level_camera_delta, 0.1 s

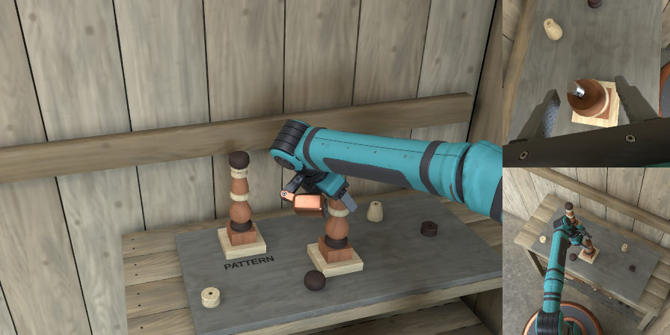R 196 621 989, 51 79 34, 55 0 -84, 69. Camera 1602, -1 48 88, 100 2 0

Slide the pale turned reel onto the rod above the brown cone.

R471510485
